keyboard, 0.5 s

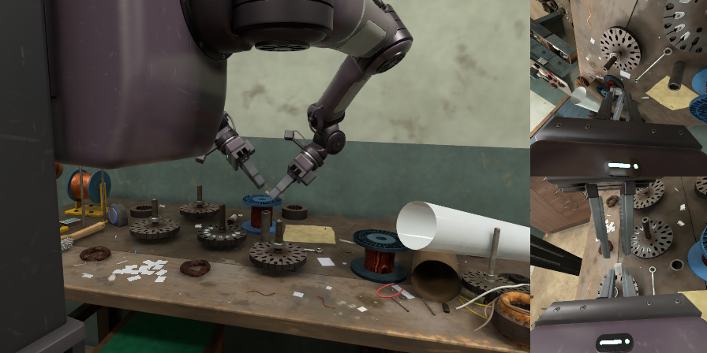R 29 196 846, -69 70 -20, 6 33 94, 12. L -10 167 860, 63 72 -29, -8 43 90, 21. Base. Camera 1123, 1 17 99, 100 -3 0

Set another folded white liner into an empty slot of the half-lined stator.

R> x2 L> d16 f16 s6 e1 j1 x12
